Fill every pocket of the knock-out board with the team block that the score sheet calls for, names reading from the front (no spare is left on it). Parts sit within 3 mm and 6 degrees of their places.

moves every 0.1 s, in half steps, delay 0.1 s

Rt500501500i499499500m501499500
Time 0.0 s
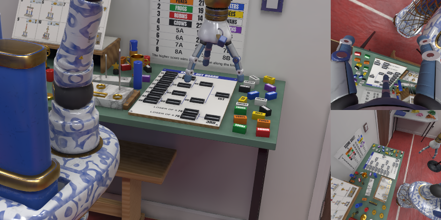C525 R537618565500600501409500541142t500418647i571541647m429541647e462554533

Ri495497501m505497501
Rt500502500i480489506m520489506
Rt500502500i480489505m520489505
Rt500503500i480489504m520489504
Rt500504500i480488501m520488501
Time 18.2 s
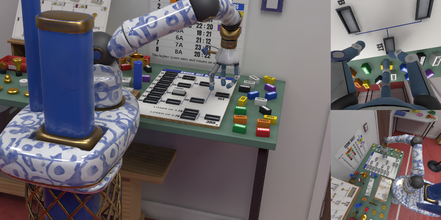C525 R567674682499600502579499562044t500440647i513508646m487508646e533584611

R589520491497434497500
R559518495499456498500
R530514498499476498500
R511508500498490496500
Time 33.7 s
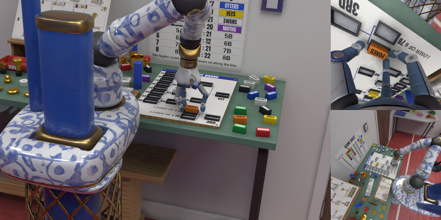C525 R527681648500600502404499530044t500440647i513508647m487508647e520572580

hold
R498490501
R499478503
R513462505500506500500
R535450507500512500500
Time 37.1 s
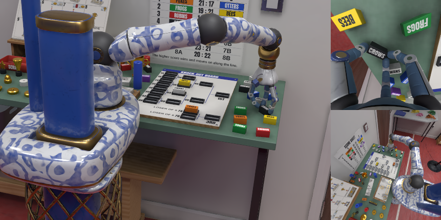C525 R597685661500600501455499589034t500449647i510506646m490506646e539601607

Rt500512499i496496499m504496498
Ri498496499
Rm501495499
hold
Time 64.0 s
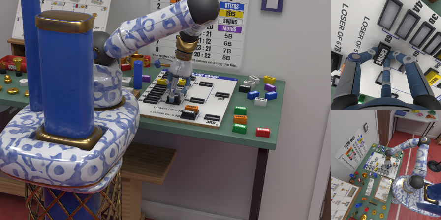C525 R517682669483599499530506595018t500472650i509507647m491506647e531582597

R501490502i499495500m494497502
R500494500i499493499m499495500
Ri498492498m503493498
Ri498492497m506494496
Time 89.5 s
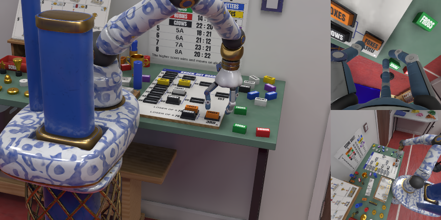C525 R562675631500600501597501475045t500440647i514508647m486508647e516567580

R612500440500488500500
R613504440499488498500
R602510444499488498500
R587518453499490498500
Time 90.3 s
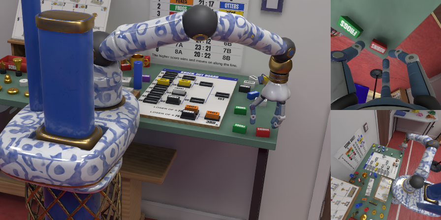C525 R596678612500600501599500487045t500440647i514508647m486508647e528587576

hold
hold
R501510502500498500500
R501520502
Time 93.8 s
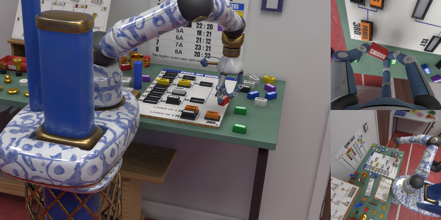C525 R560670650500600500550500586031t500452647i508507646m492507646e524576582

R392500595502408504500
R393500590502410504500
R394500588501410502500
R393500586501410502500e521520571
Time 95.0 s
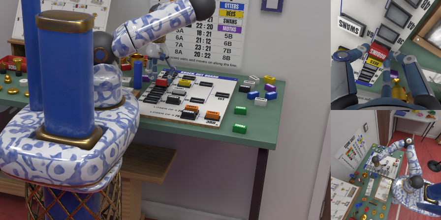C525 R499677698500600499404500528031t500452647i508507646m492507646e532588628

hold
R500500500
R500500500
hold
R500502500499500498500
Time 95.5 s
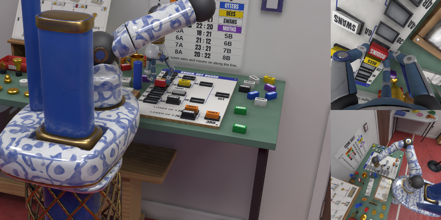C525 R499678698499600499404499528031t500452647i508507646m492507646e532589629

R500504500497500499500
R500506500
R500508500
R500510500
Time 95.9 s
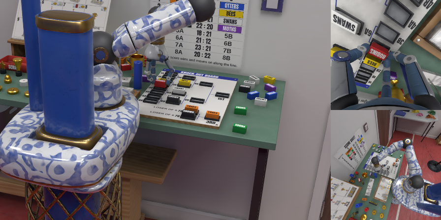C525 R499679698499600498404500528031t500452647i508507646m492507646e532589630

R500512500
R502512499
R500510500
hold
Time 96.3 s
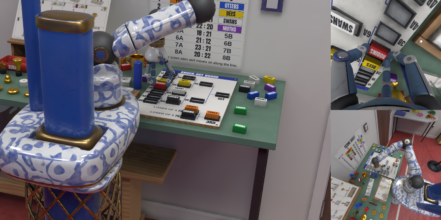C525 R499682698500600498404500528031t500452647i508507646m492507646e532590630

R500502500
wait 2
Rt500490500i503502500m497502500
hold
Rt500490500
Rt500490499i504502500m497502500
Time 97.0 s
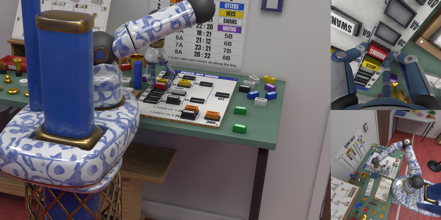C525 R499682698500600498404500528038t500445647i510508646m491508646e532590630

Rt500495500i501501500m497502500
Rt500498500i501500500m498500500
Rt500502500i500498501m499499501
Ri501498501m499498501
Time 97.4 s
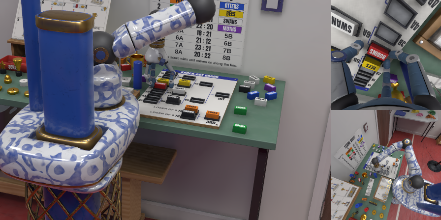C525 R499682698500600498404500528047t500438647i513509646m487510646e532591630

Rt500502500
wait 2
Re488478507
Re468438516
Re449414523
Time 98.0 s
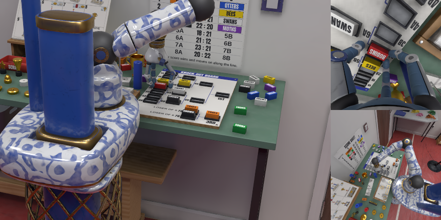C525 R499682698499600498404500528045t500440647i513508647m487508647e532589631

Rm500499500e438414528
R500498500e434422530
Re432434530
Re432442530
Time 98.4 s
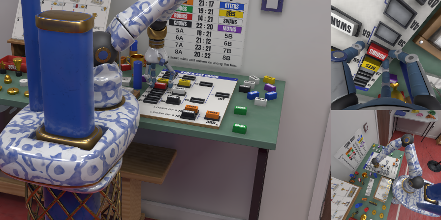C525 R498682698500600498404500528045t500440647i514508647m487508647e519571637

R500496500m501500500e434452530
Rm500501500e440462527
Re462478518
R500498500
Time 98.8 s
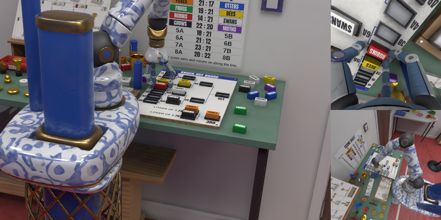C525 R498682698500600498404500528045t500440647i514508647m487508647e504560643

hold
hold
R500490500
R504478498m500499500e506494482
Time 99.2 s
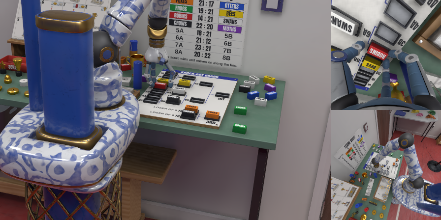C525 R499682698500600498404500528045t500440647i513508647m487508647e504559644

R516462491e516492461
R533450480500498500500e522490443
R560458462e524490434
R584476447500498500500e524494434
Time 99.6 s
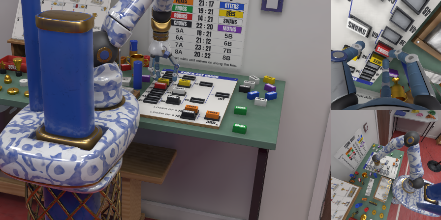C525 R504673695500600498404501527045t500440647i513508647m487508647e506557636

R602490438501498502500e525500435
R607496436501498502500
R609500433500498500500
R610500432501498497500
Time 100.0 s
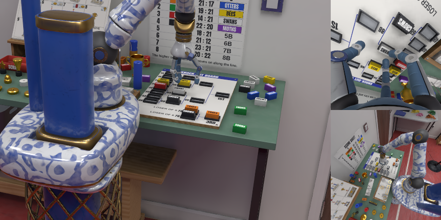C525 R529671681499600499403499525045t500440647i513508647m487507647e514558618

R610500432501498497500e523518447
R609500433500498500500e524522453
R607504434500498500500e535538444
R607510436e540548444
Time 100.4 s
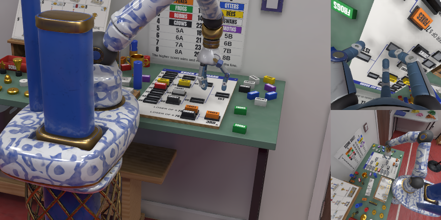C525 R553671666499600500403499524045t500440647i514508647m487507647e520564606

R595526443501498497500e536548461
R578538452
R550532468499498498500
R526520485e515524489
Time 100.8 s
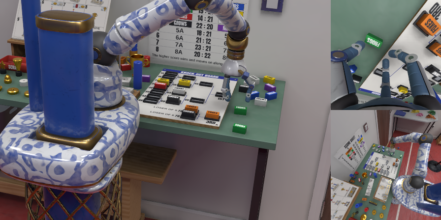C525 R569677656499600501403499523045t500440647i514508647m487507647e526572600

R509510496
hold
hold
hold
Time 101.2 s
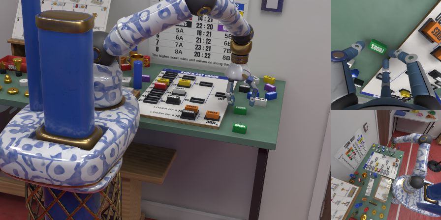C525 R571679655500600501402499522045t500440647i514508647m487507647e528576598

hold
R500508500500496500500
R498518501500494500500
R500524500
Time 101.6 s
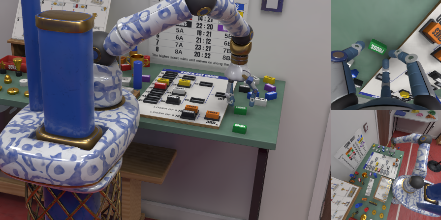C525 R571681655500600501402500520045t500440647i514508647m487507647e529577598

R500524500500498500500
R500518500
R498510501
hold
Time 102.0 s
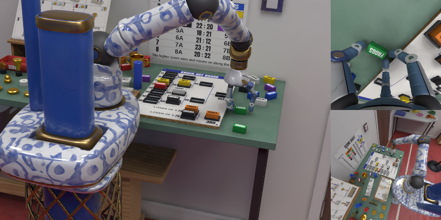C525 R571684655500600500402500519045t500440647i514508647m487507647e530579599

hold
hold
R500500500t500512500i495497499m505498499
hold
Rt500512500m505497499
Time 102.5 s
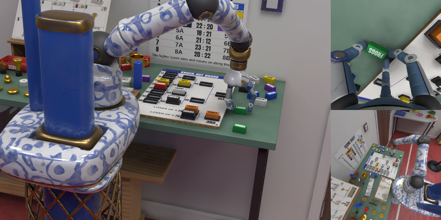C525 R571685655500600501402500519038t500446647i511507646m489507646e530579599

Rt500511499i495497498m505497498
Rt500512499i494496497m505496498
Ri495495497m504495498
Ri498495498m502494498
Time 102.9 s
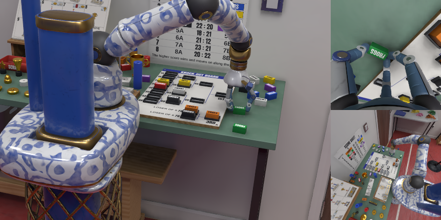C525 R571685655500600501402500519031t500451647i507507646m492507646e530579599

Ri500495499m501494498
hold
Ri501495499m500494499
hold
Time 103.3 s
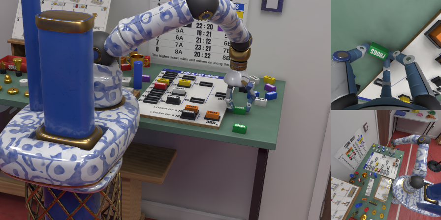C525 R571685655500600501402500519031t500452647i508507646m492507646e530579599

hold
R495488504
R486476514
R466456534500502500500
R446442553500504500500
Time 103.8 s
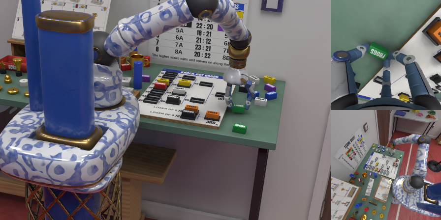C525 R569682657500600501402500519031t500452647i508507646m492507646e529577599

R426444572500504500500
R415460583500504500500e474462552
R410478590501506502500e478472561
R408492591501506502500e484484565
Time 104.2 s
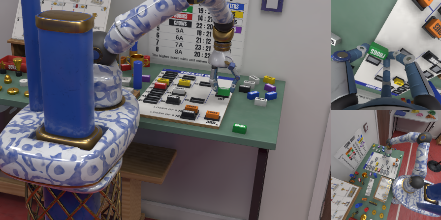C525 R552671674501600501403501522031t500452647i508507646m492507646e522567610

R410498590501504502500e487492568
R410500590501504502500
R410500590501506502500
R410500590500506500500
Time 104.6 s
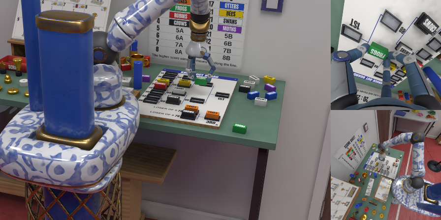C525 R532671693500600500404500526031t500452647i508507646m492507646e519566625

R410504590500504500500
R411508587500504500500e475512580
R422522578503504501500
R436534564503504501500e497538560
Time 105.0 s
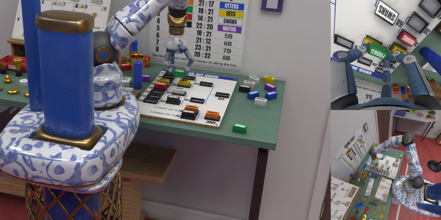C525 R515672709500600499404500530031t500452647i508507646m492507646e516568639

R460530538e505536539
R480520519e502520521
R492508508e499506507
Re501504502
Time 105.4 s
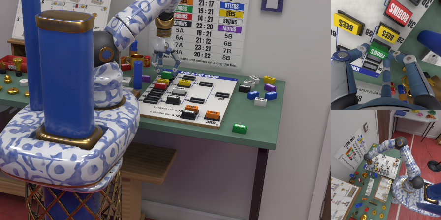C525 R504678719499600500405499531031t500452647i508507646m492507646e515575649

hold
hold
hold
R500502500503500501500
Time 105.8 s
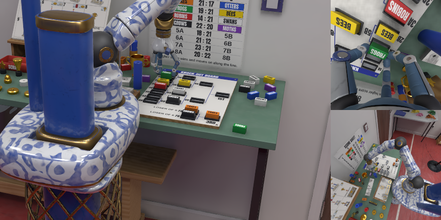C525 R504678719499600500405499531031t500452647i508507646m492507646e515575649

R500506500505500502500
R499508498
R501508497
R500510500
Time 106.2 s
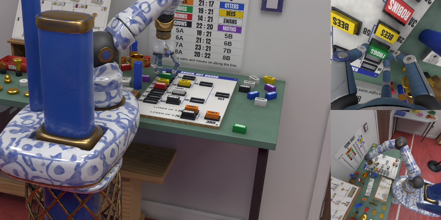C525 R504679719498600503405497531031t500452647i508507646m492507646e516575648

R500512500
R500512500
R500508500
hold
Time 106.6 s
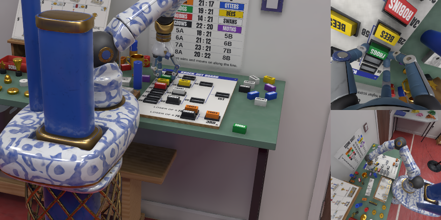C525 R504682719498600503405497531031t500452647i508507646m492507646e516576648

hold
Rt500490500i503502500m497502500
hold
Rt500490500
Rt500491499i503502500m497502500
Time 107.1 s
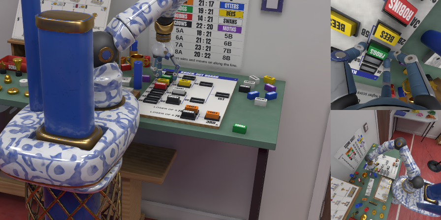C525 R504682719498600503405498531041t500442647i511508646m490509646e516577649

Rt500496499i502500500m498500500
R500500500t500499500i502499501
Rt500502500m499499500
hold
Rm499499500
hold
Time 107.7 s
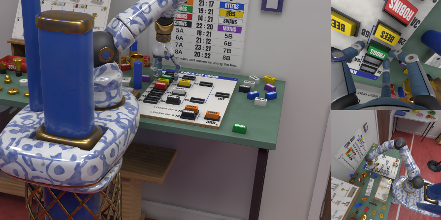C525 R504682719498600503405497531045t500440646i513508647m487508646e517577649

hold
R494486500499496498500
R485470500499486498500
R472446496500466500500
R461426495500446500500
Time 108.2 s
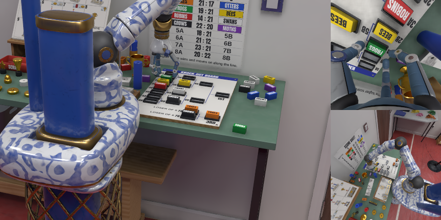C525 R501676719499600503402498519045t500440646i513508647m487508646e515574647

R450416490498428501500
R443414489498418501500e489472479
R443414489497412499500e488474481
R446420490497412499500e493482488
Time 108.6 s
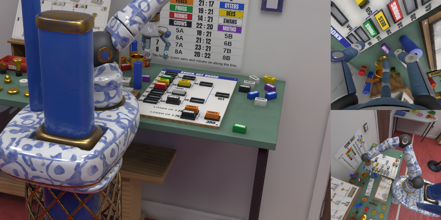C525 R491659717498600502405499469045t500440646i513508647m487508646e514568643

R448438494498412501500e498496496
R449460493498412501500
R452480494500412500500
R455494497500414500500
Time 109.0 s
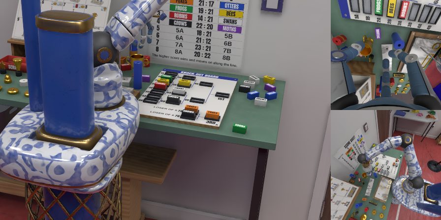C525 R479647715499600501451501413045t500440646i513508647m487508646e513567642

R462500498498422501500
R470500500500436500500
R480500500500458500500
R488500498500478500500
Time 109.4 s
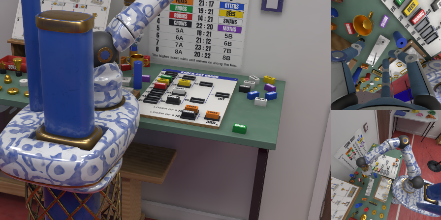C525 R473647715499600501494501400045t500440646i513508647m487508646e515571645

hold
R500500500
hold
hold
B500503500
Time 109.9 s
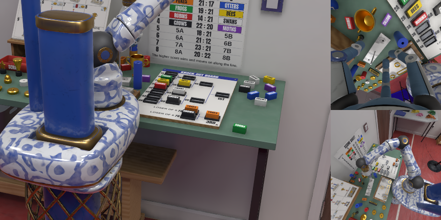C525 R472647715499600501500501400045t500440646i513508647m487508646e515572645

B500511500
B499522500
B499532500
B499539500
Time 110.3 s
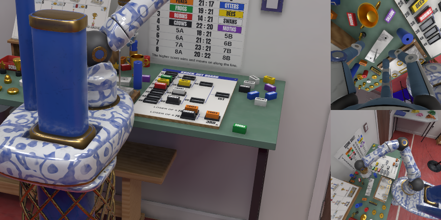C525 R466647716499600501500501400045t500440646i513508647m487508646e510572647

B499544500
B498546500
B498544500
B499538500
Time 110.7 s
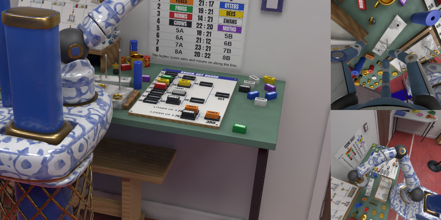C525 R445647721499600501500501400045t500440646i513508647m487508646e488572652

B499530500
B499520500
B500509500
hold
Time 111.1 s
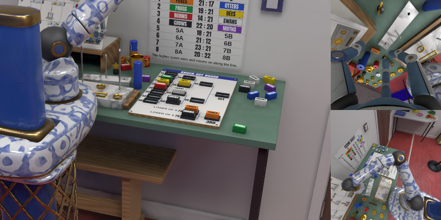C525 R436647723499600501500501400045t500440646i513508647m487508646e480572654

hold
hold
hold
hold
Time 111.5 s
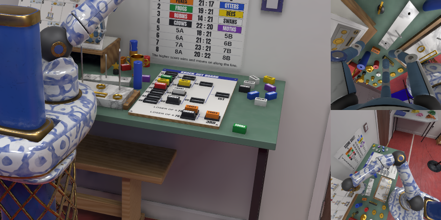C525 R436647723499600501500501400045t500440646i513508647m487508646e479572654

R498508490
R491520478
R477542455
R462564440
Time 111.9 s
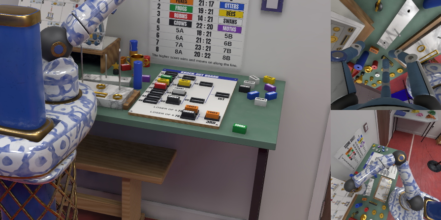C525 R434652718499600501500501400045t500440646i513508647m487508646e480572653

R446576453
R432578483
R430578519
R438572543
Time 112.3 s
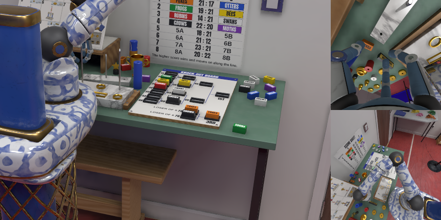C525 R422667713499600500500500400045t500440646i513508647m487508646e478573657

R459552541
R478530526
R492512512
hold
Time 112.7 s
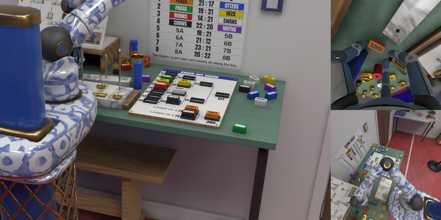C525 R415677720499600500500500400045t500440646i513508647m487508646e472581671

hold
hold
hold
R500510500
R500522500500498500500
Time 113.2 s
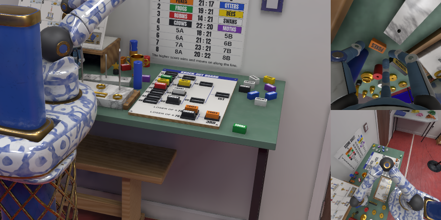C525 R414678720499600500500500400045t500440646i513508647m487508646e472582672

R501528502
R501528502
R500520500
R500512500
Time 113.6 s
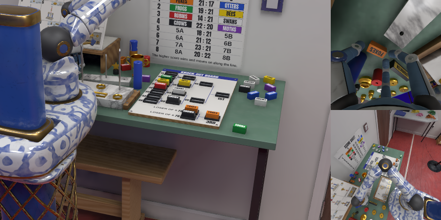C525 R414683720499600500501500400045t500440646i513508647m487508646e472584674

R499506498
hold
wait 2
Rt500512500i495497498m504498499
hold
